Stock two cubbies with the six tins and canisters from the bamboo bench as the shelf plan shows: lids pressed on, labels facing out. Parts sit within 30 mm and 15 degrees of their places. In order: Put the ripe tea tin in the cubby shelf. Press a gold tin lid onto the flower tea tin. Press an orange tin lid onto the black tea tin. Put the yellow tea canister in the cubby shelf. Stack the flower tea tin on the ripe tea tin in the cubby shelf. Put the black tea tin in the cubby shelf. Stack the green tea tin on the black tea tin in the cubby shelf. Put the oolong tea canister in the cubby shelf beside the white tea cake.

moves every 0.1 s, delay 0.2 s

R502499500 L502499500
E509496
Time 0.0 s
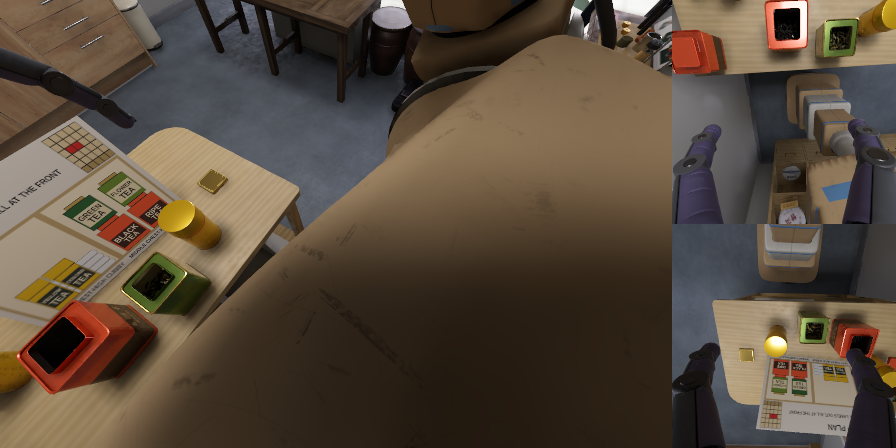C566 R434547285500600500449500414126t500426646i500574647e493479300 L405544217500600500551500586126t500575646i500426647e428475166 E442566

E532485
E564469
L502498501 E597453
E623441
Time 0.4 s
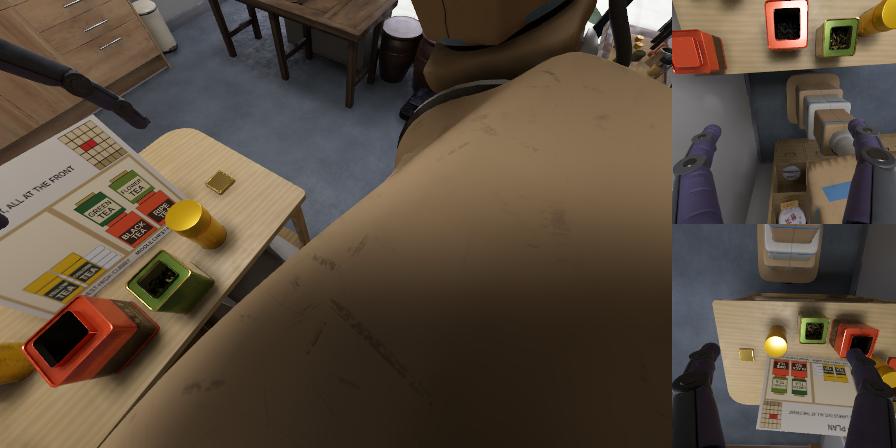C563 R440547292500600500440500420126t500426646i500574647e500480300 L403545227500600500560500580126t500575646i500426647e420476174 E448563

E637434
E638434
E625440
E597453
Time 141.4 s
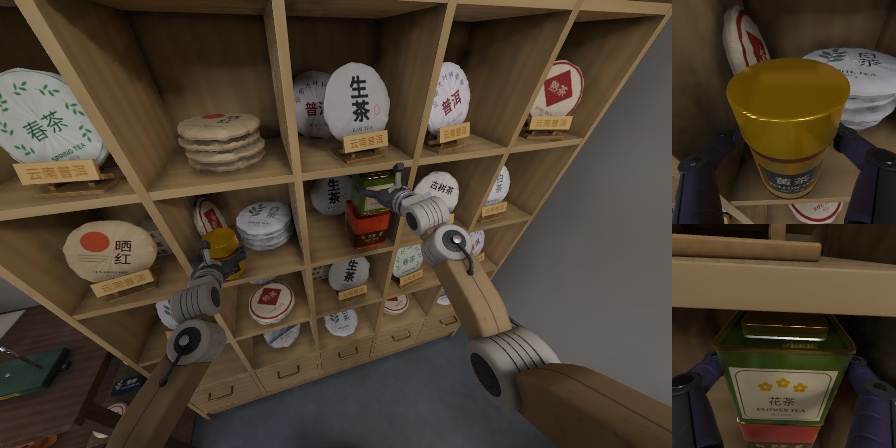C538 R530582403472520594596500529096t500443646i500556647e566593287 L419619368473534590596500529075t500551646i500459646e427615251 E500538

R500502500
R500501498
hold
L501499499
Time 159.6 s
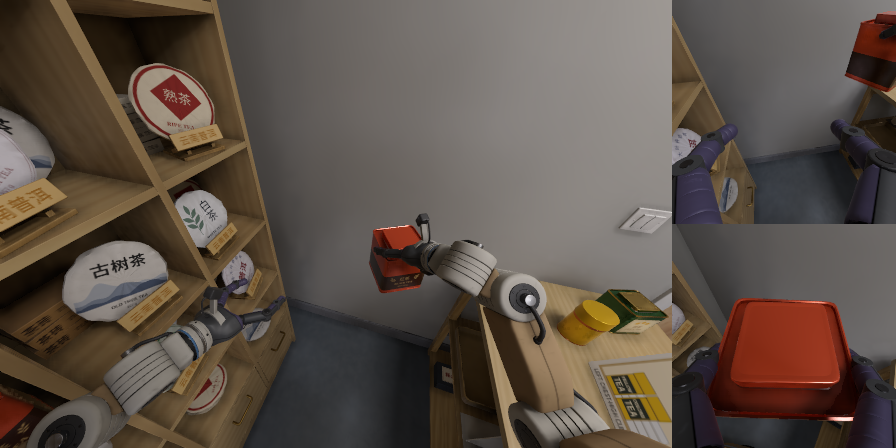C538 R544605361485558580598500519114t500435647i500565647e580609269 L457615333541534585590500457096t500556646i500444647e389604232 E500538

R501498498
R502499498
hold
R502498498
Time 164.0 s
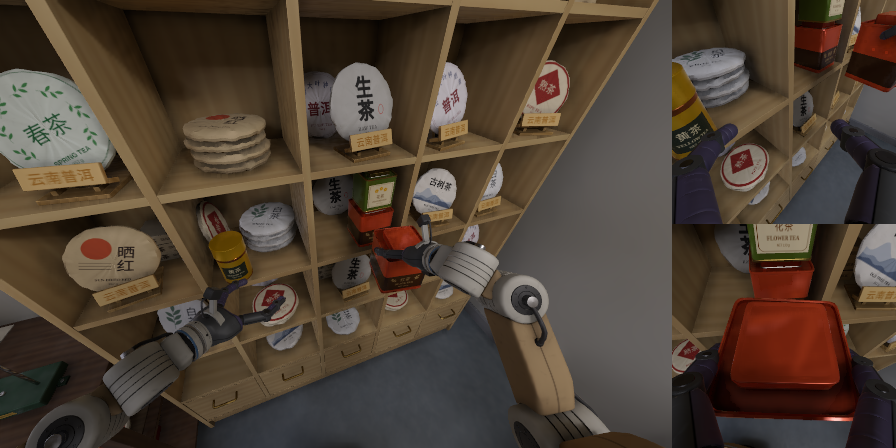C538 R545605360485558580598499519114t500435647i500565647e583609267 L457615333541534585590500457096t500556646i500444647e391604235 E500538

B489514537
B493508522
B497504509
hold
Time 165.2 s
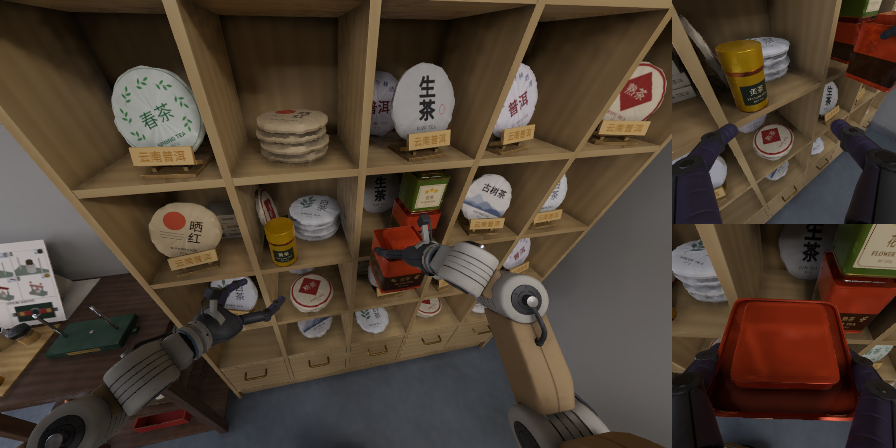C538 R545605360485558580598500519114t500435646i500565647e580609268 L457615333541534585590500457096t500556646i500444647e389604232 E500538

R499497511499500500500
R498497516
R496496522499500500500
R496497527
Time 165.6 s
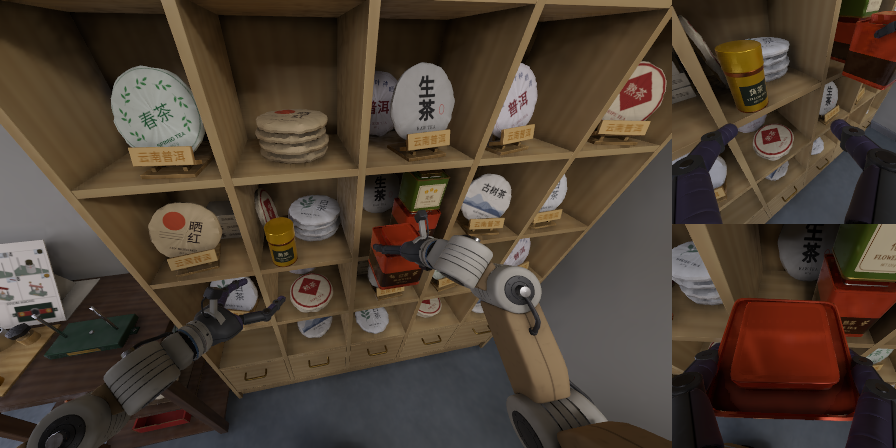C538 R544605366485559580598500519114t500435646i500565647e580606273 L457615333541534585590500457096t500556646i500444647e389604232 E500538

R495497531
R495497532
R495497532500500501500e501477525
R495497534
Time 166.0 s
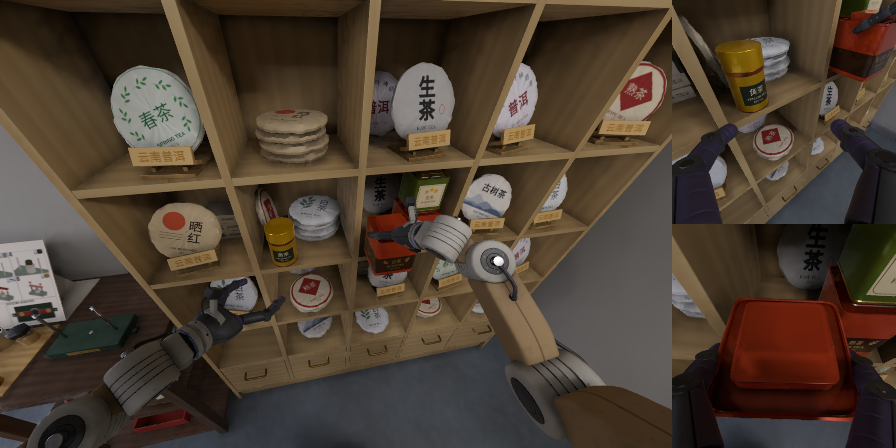C538 R541605379485560579598500518114t500435646i500565647e582598282 L457615333541534585590500457096t500556646i500444647e389604231 E500538

R495497534
R495498531501500500500
R495498528
R495499525
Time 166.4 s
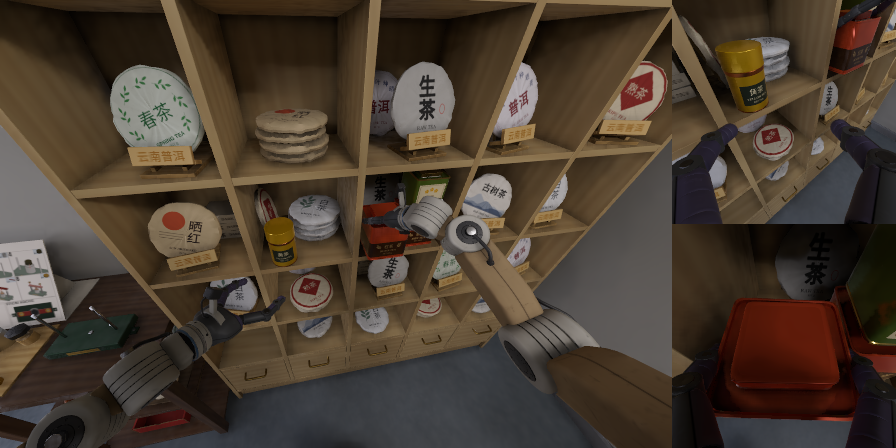C538 R538605396485560579598500518114t500435646i500565647e579588292 L457615333541534585590500457096t500556646i500444647e389604231 E500538

R497501520
R498503514
R499505508
R500506504
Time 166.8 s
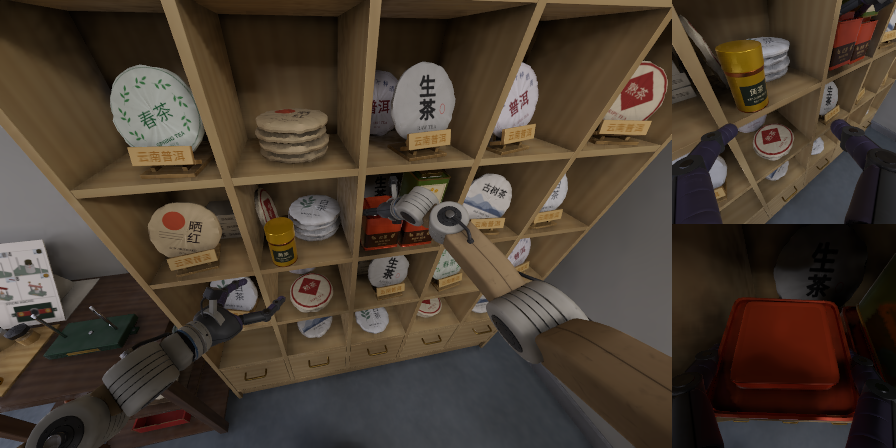C538 R537607404485560579598500518114t500435646i500565647e574580297 L457615332541534585590500457096t500556646i500444647e389604231 E500538

R501506500
R500505498
R501504498
R501501498
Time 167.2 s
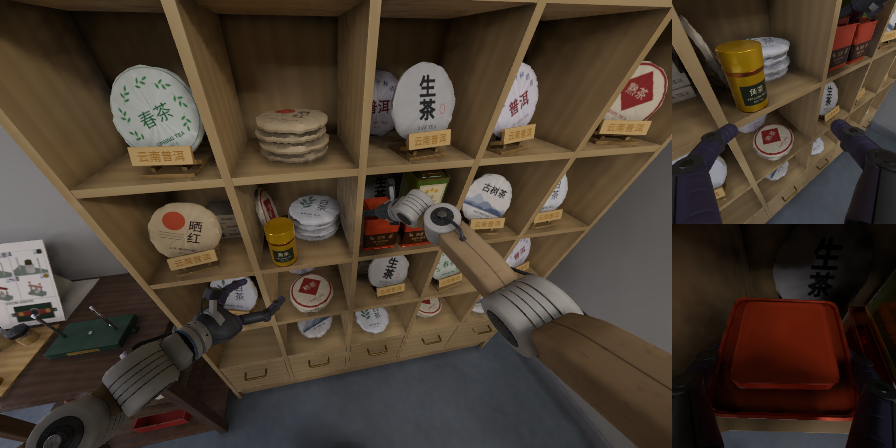C538 R537610406485560579598500518114t500435646i500565647e573580297 L457615332541534585590500457096t500556646i500444647e389604231 E500538

hold
R500499498t500522502i500461501
Rt500507501i500487502
Rt500499500i500501500
Rt500497500i500503500
Rt500496501i500503501
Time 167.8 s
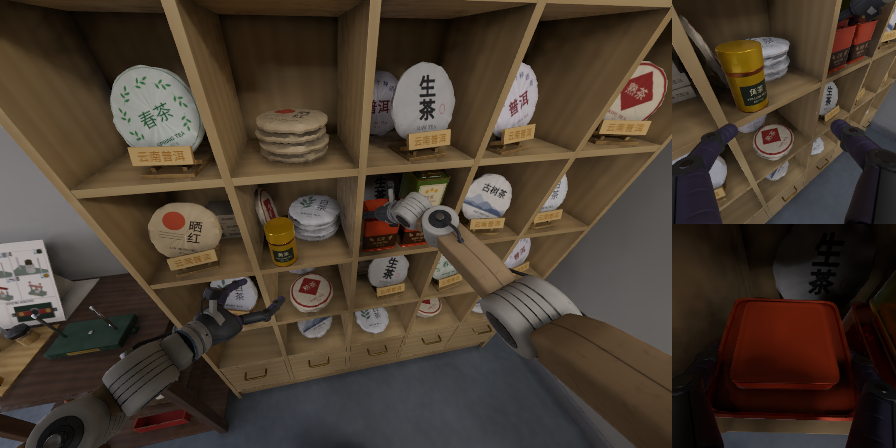C538 R536611406485559579598500518118t500433646i500567646e573580298 L457615333541534585590500457096t500556646i500444647e389604231 E500538

Ri500502501
hold
hold
hold
Rt500501500
Ri500499500
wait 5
R500498497
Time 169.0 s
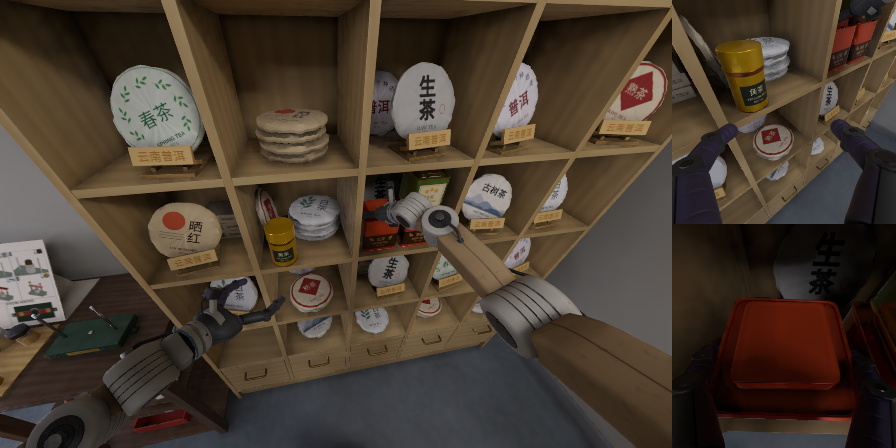C538 R536611406485559579598500518123t500430647i500570647e573580298 L457615333541534585590500457096t500556646i500444647e389604231 E500538

hold
R501498498
hold
Lt500507500i500494500
R501496498 Lt500516500i500484500
R501494497
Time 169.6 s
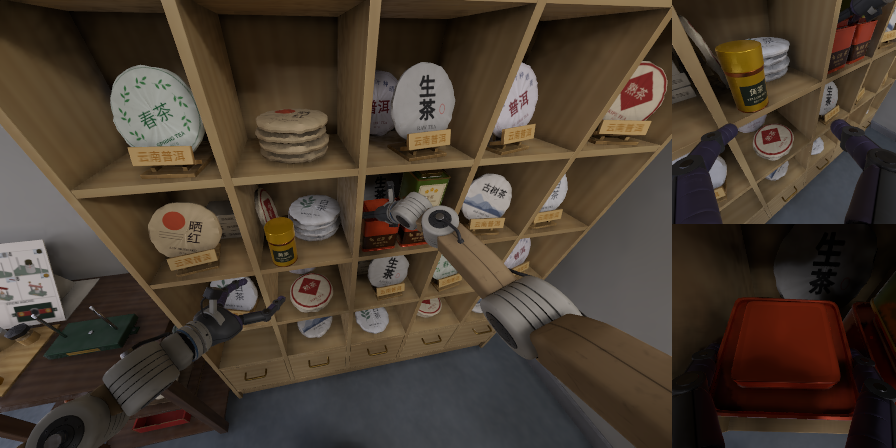C538 R536611406485559579598500518123t500430647i500570647e573580298 L457615333541534585590500457098t500558646i500443647e389604231 E500538

R501490496
R502488494t500499500e504497501 Lt500503500
R503487487e509503498
R505488477
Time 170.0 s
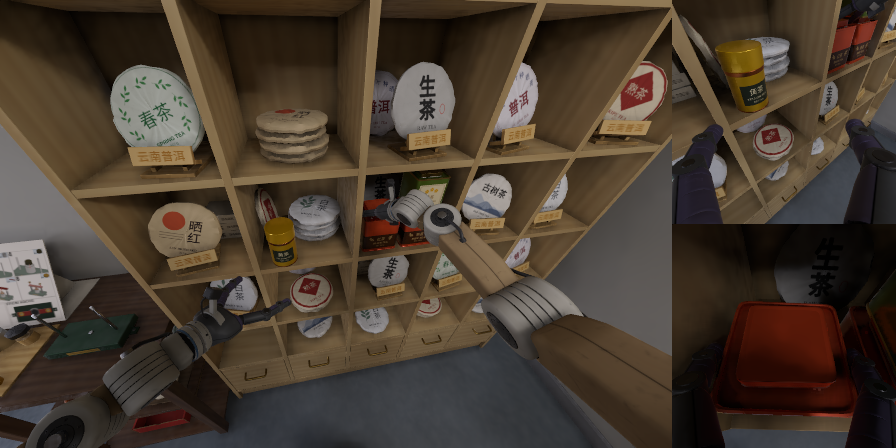C538 R537607404485559579598500518123t500430647i500570647e574580297 L457615333541534585590500457126t500573646i500427647e389604231 E500538

R508491465t500499499
R509494456
R509498450501499500500
R509502446502498501500e514532467
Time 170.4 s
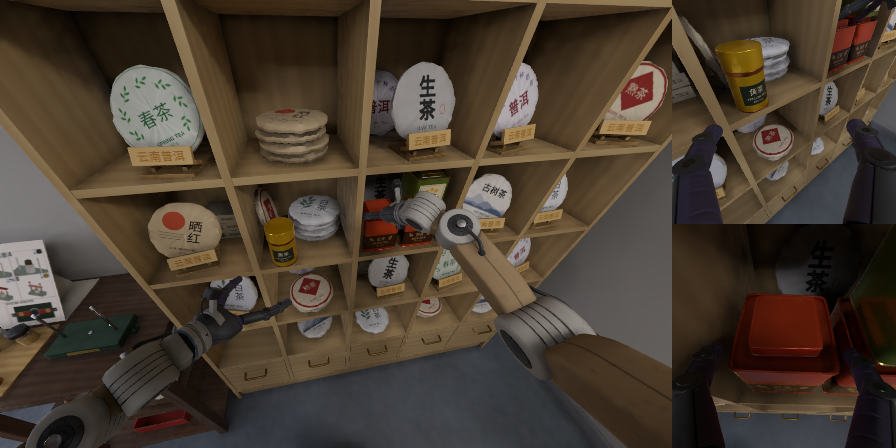C538 R539604391485559579598500518124t500430646i500570647e580590290 L457615333541534585590500457126t500573646i500427647e389604231 E500538

R509506445503496501500e516531461
R509509446505494502500i500501500e520528456
R508511446507493502500
R507513447508492503500
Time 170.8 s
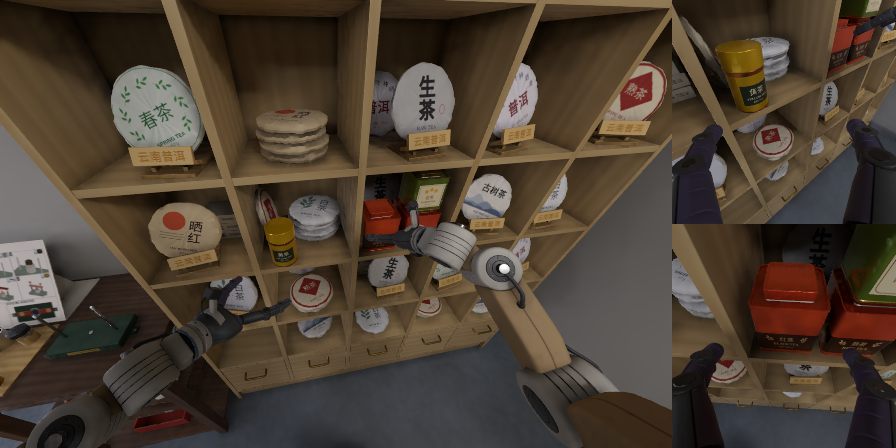C538 R543606368479554582597501524124t500429646i500570647e589604273 L457615333541534585590500457126t500573646i500427647e389604232 E500538

R506514446509490503500
R505514447509490503500
R505512452509491503500
R505508462508493502500
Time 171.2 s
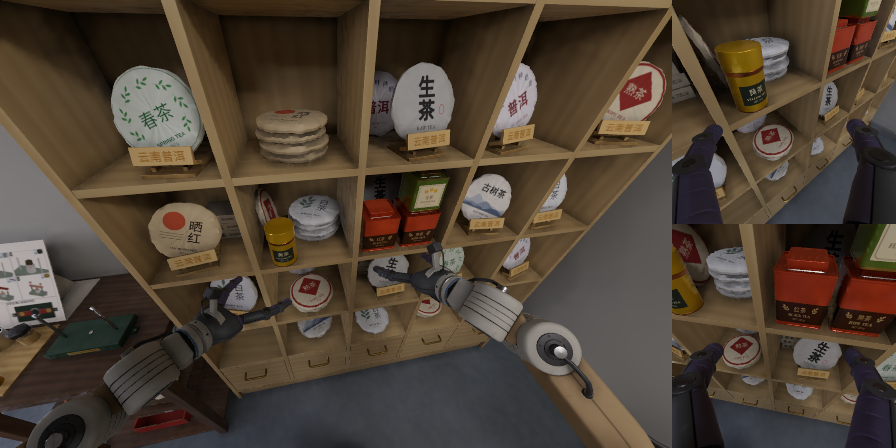C538 R545613343465541584592501538125t500429646i500571647e603610247 L457615333541534585590500457126t500573646i500427647e389604232 E500538

R503506473506495501500
R502504483503497501500
R501501492502499501500
hold
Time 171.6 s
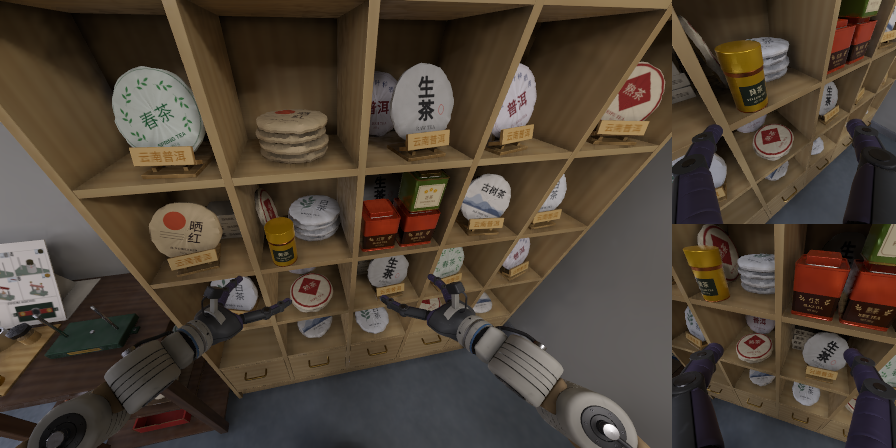C538 R546615334458535584590500544125t500429646i500571647e608608231 L457615333541534585590500457126t500573646i500427647e389604233 E500538

hold
hold
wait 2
R499499499 L501498498
hold
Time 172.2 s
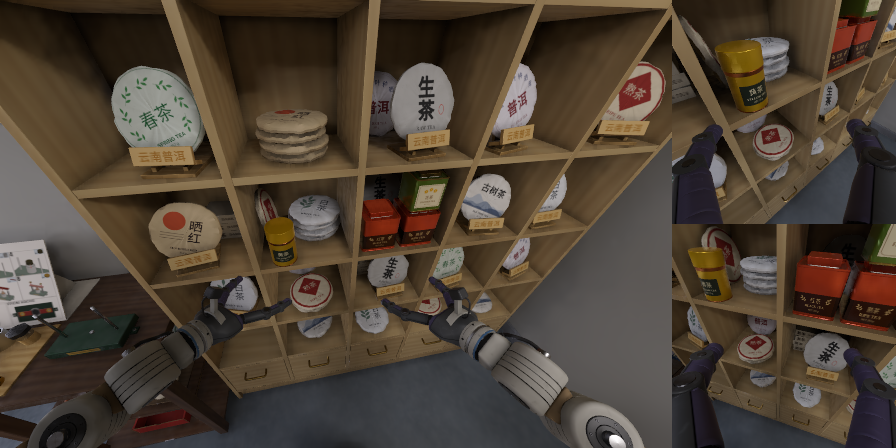C538 R546615333459534584590500544125t500429646i500571647e608608229 L457615333541534585590500457126t500573646i500427647e389604232 E500538

hold
hold
B499500500
B497499500
L500499498 B494498499
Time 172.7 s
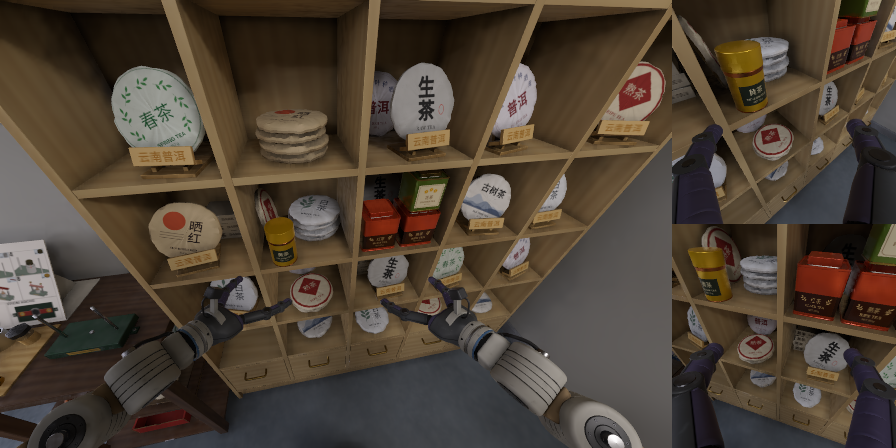C538 R546615333459534584590500544125t500429646i500571647e607608229 L457615333541534585590500457126t500573646i500427647e389604232 E500538

B490497498
B486495498
B483494498
B480493497
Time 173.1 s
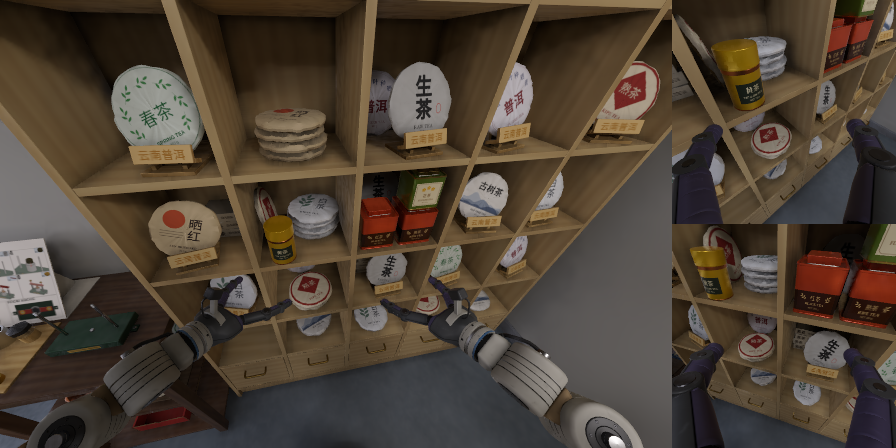C538 R546615333459534584590500544125t500429646i500571647e608608228 L457615332541534585590500457126t500573646i500427647e390604231 E500538

B476492497
B472491496
B470490496
B467489496
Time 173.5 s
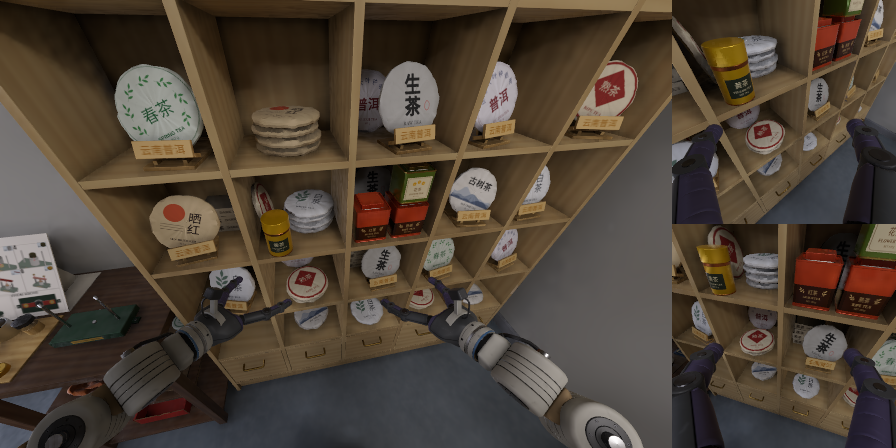C538 R546615333459534584590500544125t500429646i500571647e607608230 L457615333541534585590500457126t500573646i500427647e389604233 E500538

R501499499 B463488495
B460487494
B458486494
B455485494
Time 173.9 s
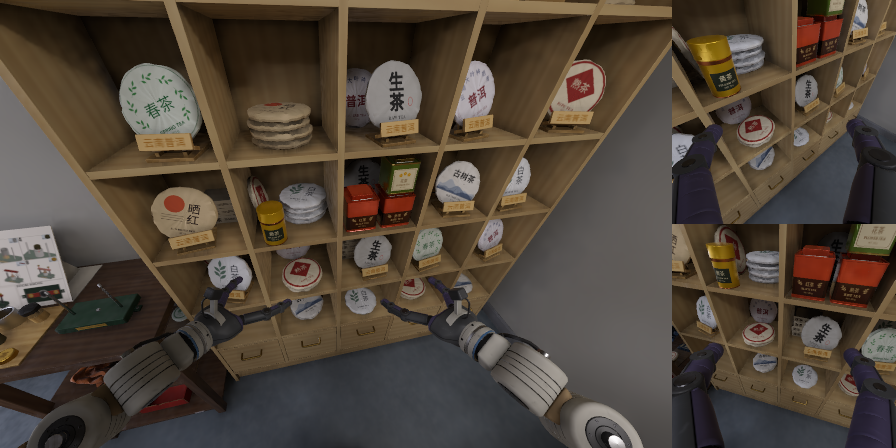C538 R546615333459534584590500544125t500429646i500571647e607608231 L457615333541534585590500457126t500573646i500427647e389604234 E500538

B452484493
B449483493
B447482493
B446482492
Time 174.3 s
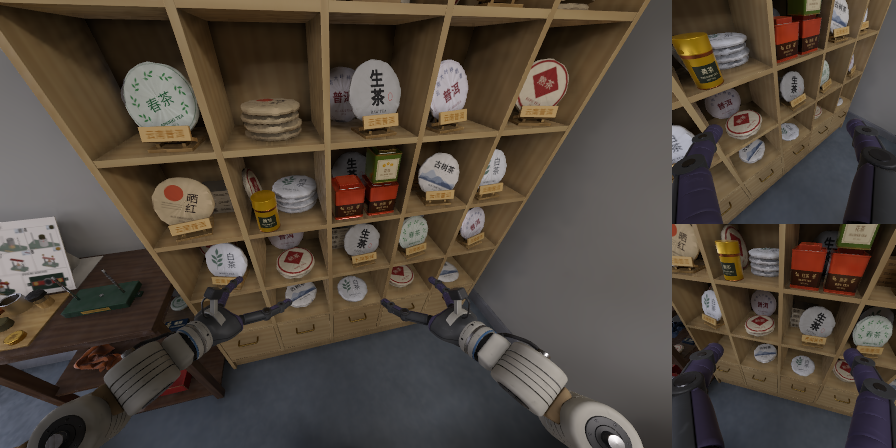C538 R546615333459534584590500544125t500429646i500571647e607608232 L457615333541534585590500457126t500573646i500427647e388604234 E500538

B442481492
B441480492
B437479491
B438480491
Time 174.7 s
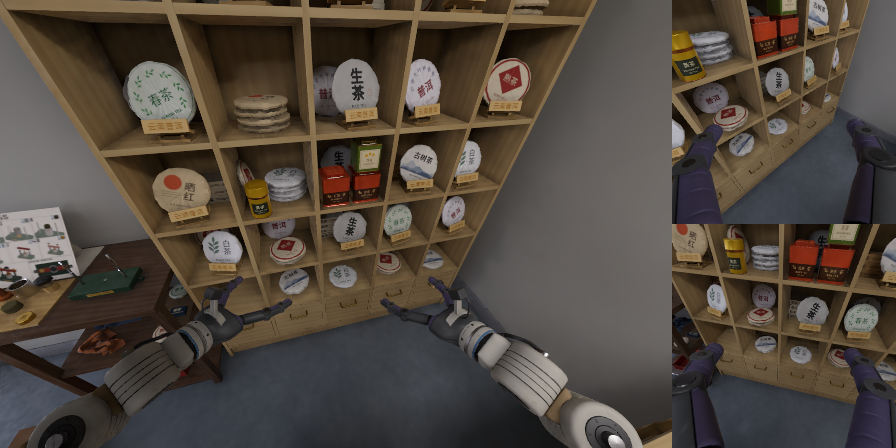C538 R546615333459534584590500544125t500429646i500571647e608608228 L457615333541534585590500457126t500573646i500427647e390604231 E500538

B434478491
B433478491
B433478491
B431477490
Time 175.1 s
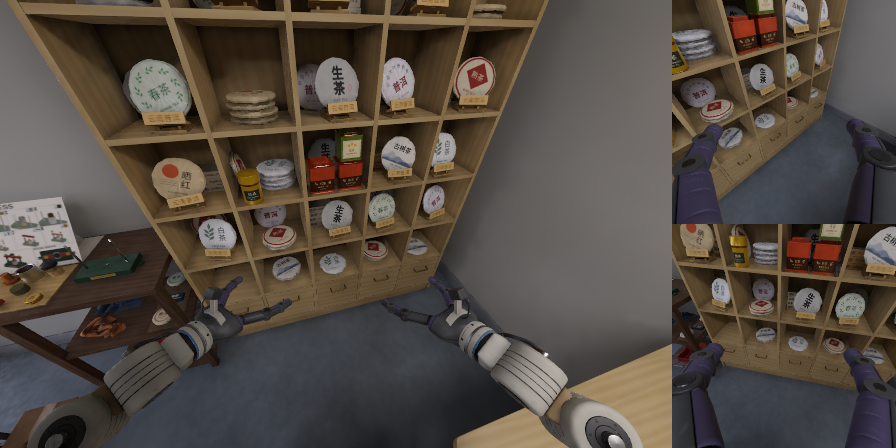C538 R546615333459534584590500544125t500429646i500571647e606608233 L457615333541534585590500457126t500573646i500427647e388604235 E500538

B430477490
B428476490
B427476490
B429477490
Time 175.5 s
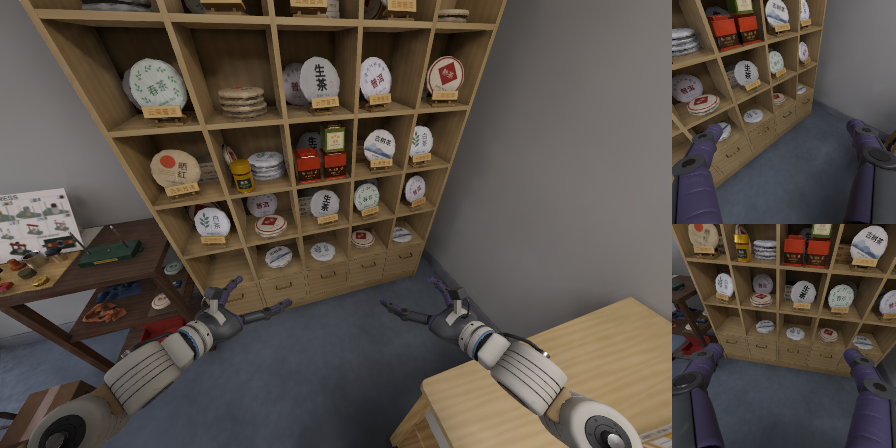C538 R546615333459534584590500544125t500429646i500571647e608608228 L457615333541534585590500457126t500573646i500427647e389604231 E500538

B429476490
B426475490
B428477490
B427476490
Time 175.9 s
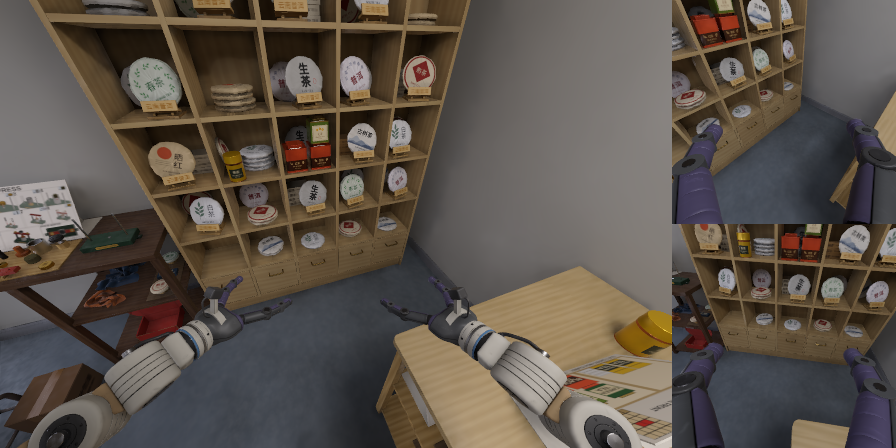C538 R546615333459534584590500544125t500429646i500571647e606608233 L457615333541534585590500457126t500573646i500427647e388604235 E500538

B429476490
B430477490
B428477490
B431477491
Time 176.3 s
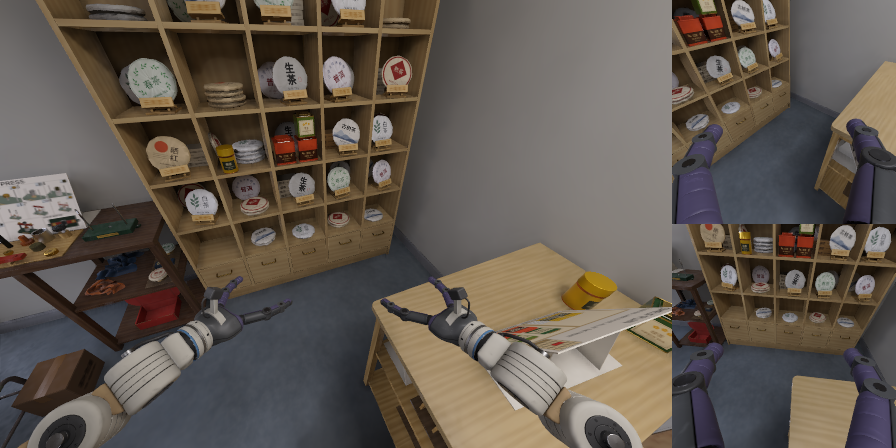C538 R546615334459534584590500544125t500429646i500571647e607608229 L457615333541534585590500457126t500573646i500427647e389604232 E500538

B431477491
B431477490
B434478490
B435479491
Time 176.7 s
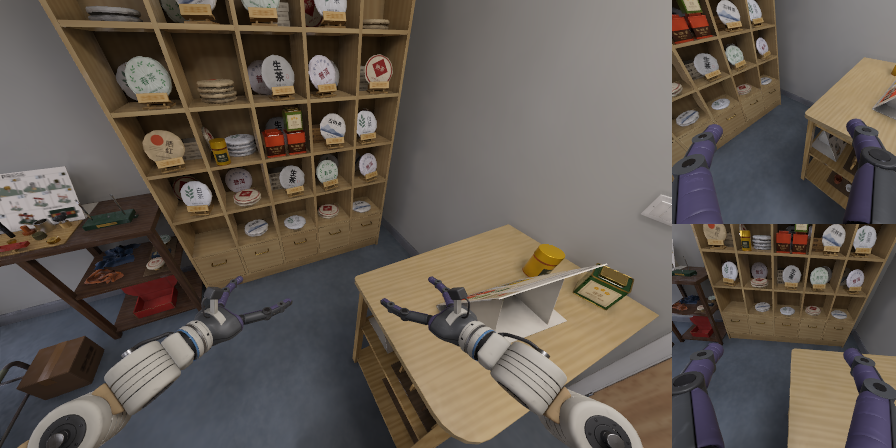C538 R546615334459534584590500544125t500429646i500571647e606608233 L457615333541534585590500457126t500573646i500427647e388604236 E500538

B437479492
B438479492
B442481492
B442481491
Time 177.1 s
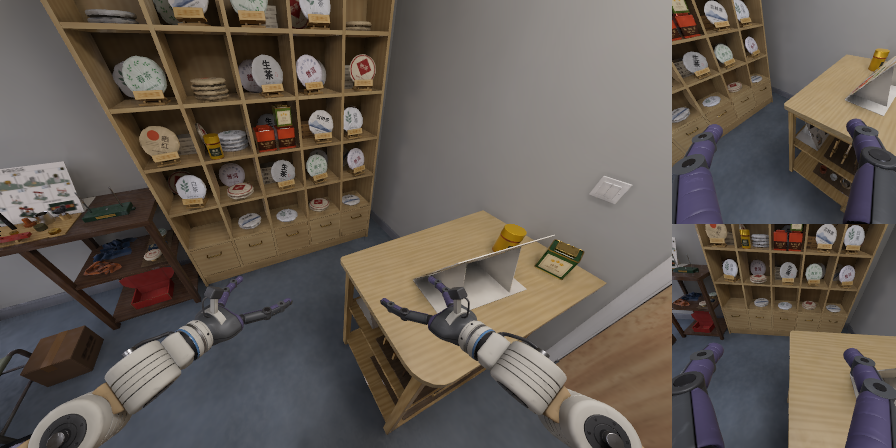C538 R546615334458534584590500544125t500429646i500571647e607608230 L457615333541534585590500457126t500573646i500427647e389604233 E500538

B445482492
B448483493
B451484493
B452484493
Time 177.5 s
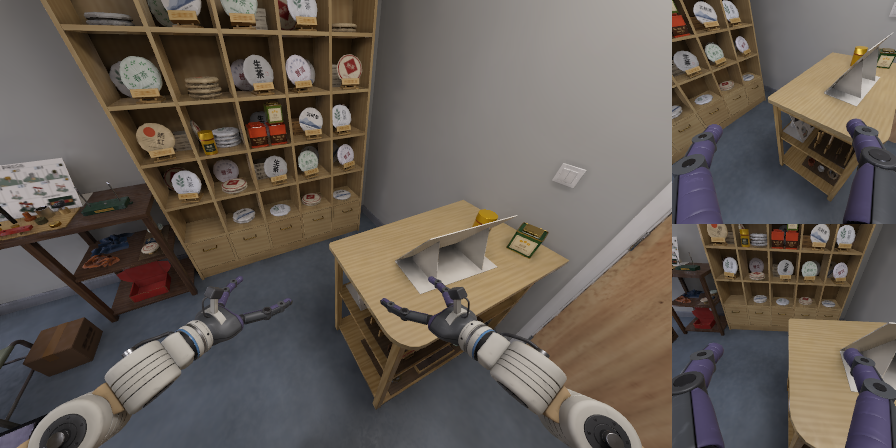C538 R546615334459534584590500544125t500429646i500571647e606608233 L457615333541534585590500457126t500573646i500427647e388604235 E500538

B455485494
B457486494
B461487495
B465488495
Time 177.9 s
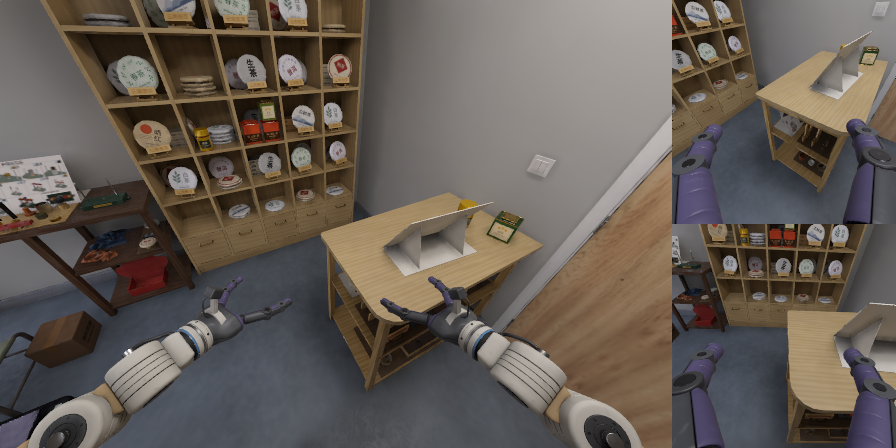C538 R546615334459534584590500544125t500429646i500571647e607608230 L457615333541534585590500457126t500573646i500427647e389604233 E500538

B467489495
B470490496
B473491497
B477492497
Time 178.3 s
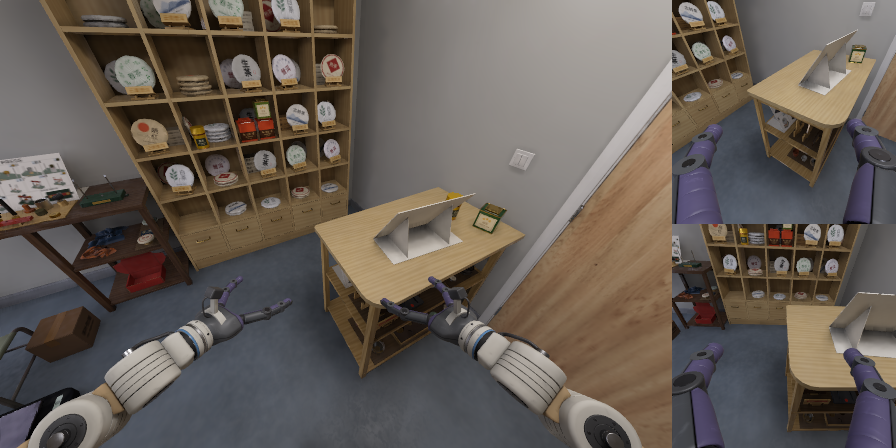C538 R546615334459534584590500544125t500429646i500571647e607608231 L457615333541534585590500457126t500573646i500427647e389604234 E500538

B481493497
B484494498
B487496498
B491497498
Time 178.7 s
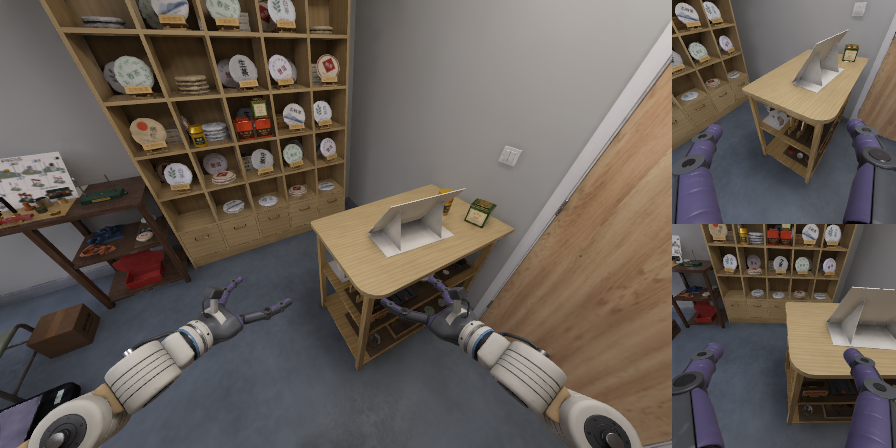C538 R546615334459534584590500544125t500429646i500571647e607608230 L457615333541534585590500457126t500573646i500427647e389604233 E500538

B494498499
hold
hold
hold
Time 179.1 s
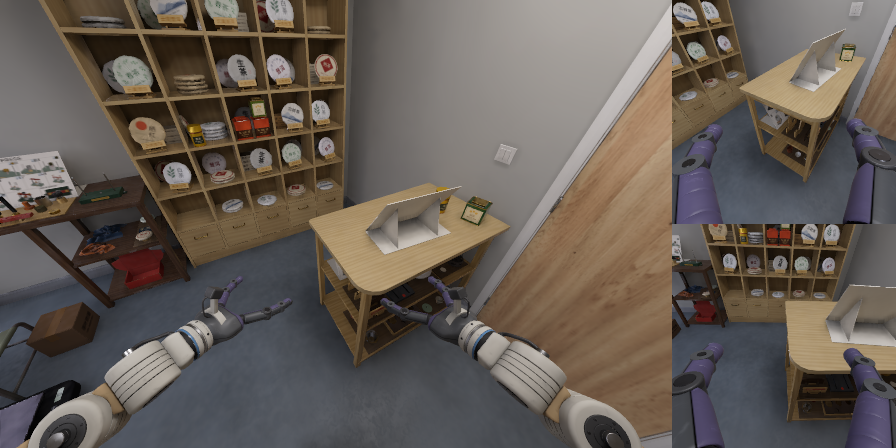C538 R546615334459534584590500544125t500429646i500571647e607608230 L457615333541534585590500457126t500573646i500427647e389604233 E500538

hold
B503498498
B507495496
B511492494
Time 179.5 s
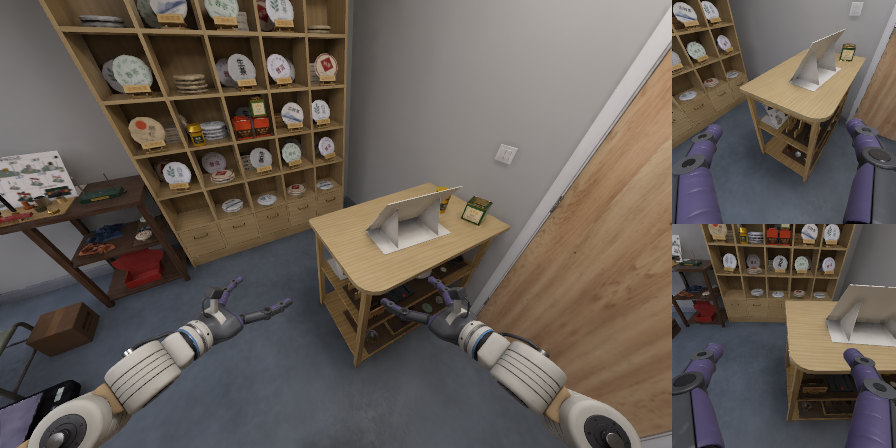C538 R546615334459534584590500544125t500429646i500571647e608608229 L457615333541534585590500457126t500573646i500427647e390604233 E500538

B515489491
B518486489
B521484487
B525482485
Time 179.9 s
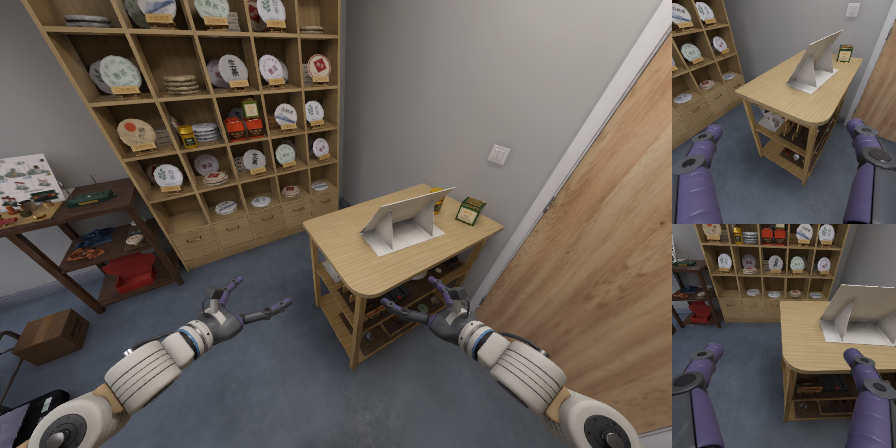C538 R546615334459534584590500544125t500429646i500571647e607608229 L457615333541534585590500457126t500573646i500427647e389604231 E500538

B529479483
B532476481
B535474480
B537472478
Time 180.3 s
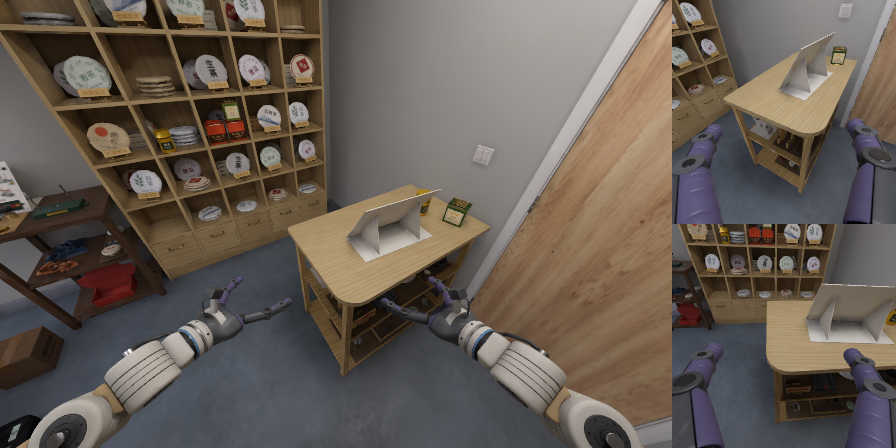C538 R546615334459534584590500544125t500429646i500571647e607608228 L457615333541534585590500457126t500573646i500427647e388604230 E500538

B540470476
B542468475
B544467474
B547465472
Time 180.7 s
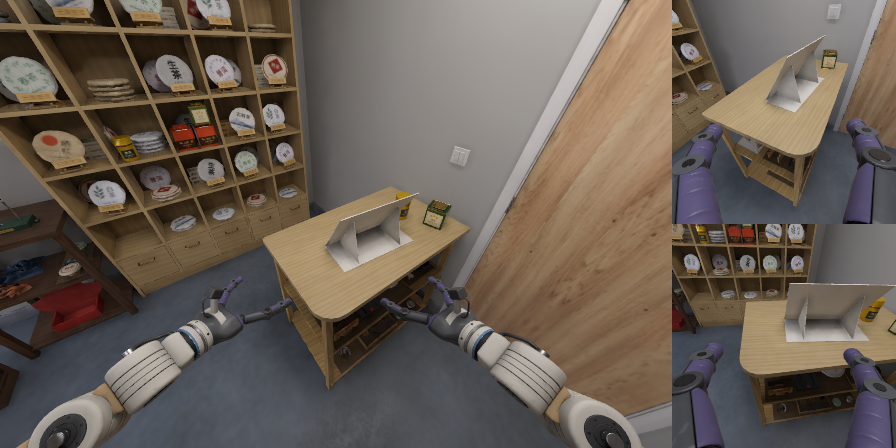C538 R546615334459534584590500544125t500429646i500571647e606608228 L457615333541534585590500457126t500573646i500427647e388604229 E500538

B548463471
B550462470
B550462470
B552460469
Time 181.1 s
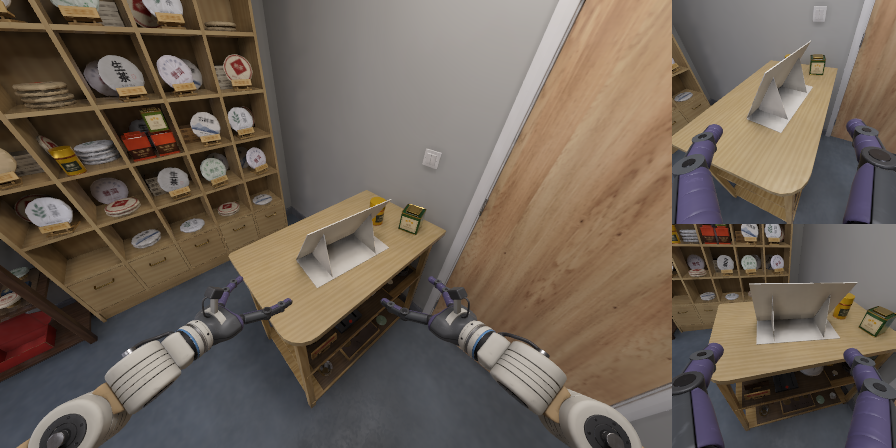C538 R546615334459534584590500544125t500429646i500571647e608608229 L457615333541534585590500457126t500573646i500427647e389604232 E500538

B550461470
B551461469
B552461469
B551461469
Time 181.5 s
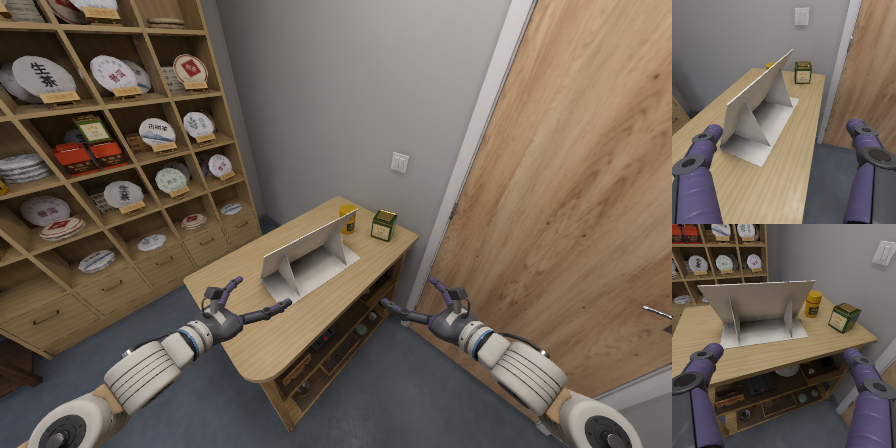C538 R546615333459534584590500544125t500429646i500571647e606608227 L457615333541534585590500457126t500573646i500427647e387604228 E500538

B550461470
B550462470
B549463470
B547464472
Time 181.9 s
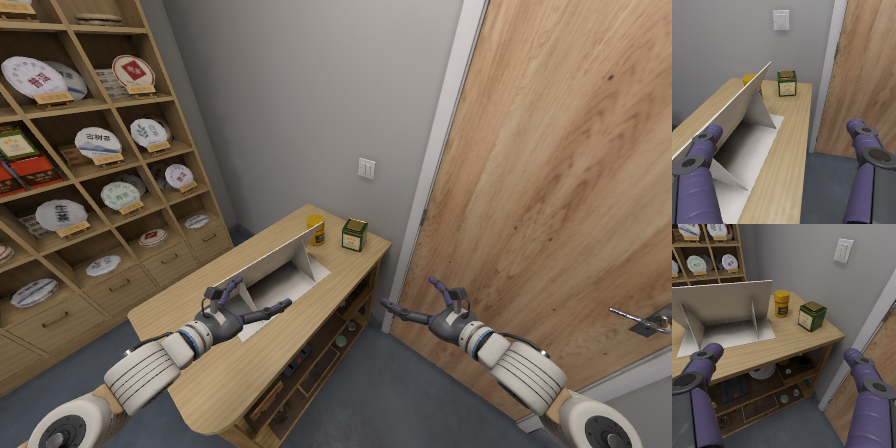C538 R546615333459534584590500544125t500429646i500571647e608608229 L457615333541534585590500457126t500573646i500427647e389604232 E500538

B545466474
B544467474
B542468474
B539470476
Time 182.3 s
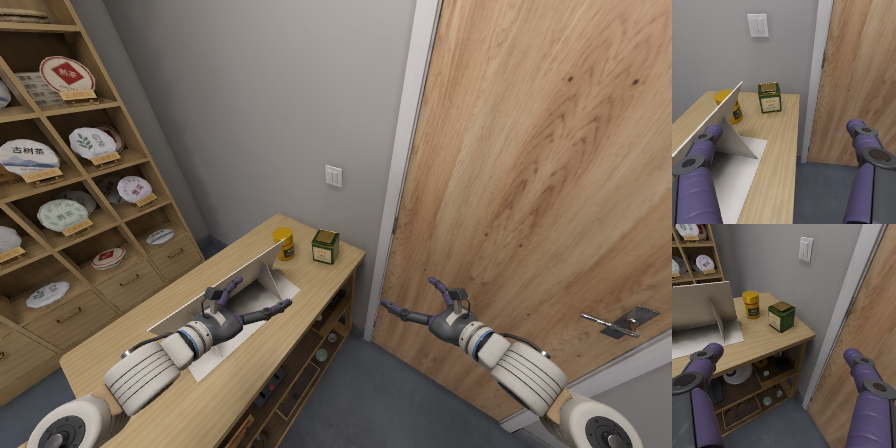C538 R546615333458534584590500544125t500429646i500571647e606608227 L457615333541534585590500457126t500573646i500427647e388604228 E500538

B537472478
B535474480
B531477482
B528479483
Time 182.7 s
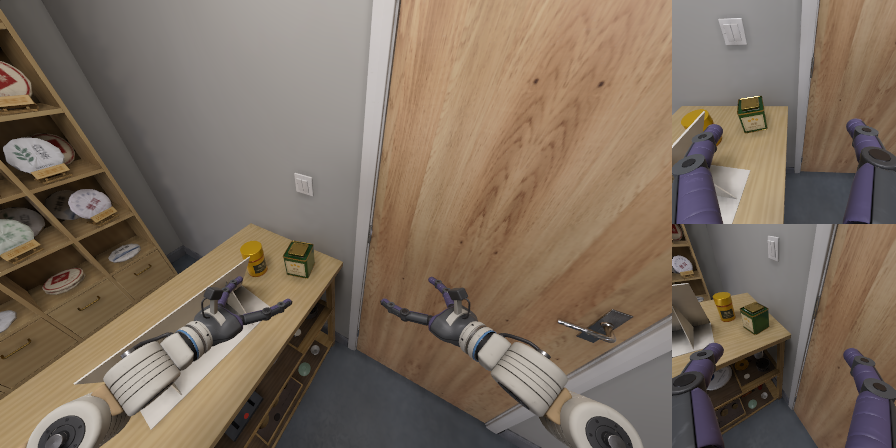C538 R546615333458534584590500544125t500429646i500571647e606608227 L457615333541534585590500457126t500573646i500427647e388604229 E500538

B525482485
B521485488
B517487490
B513490492
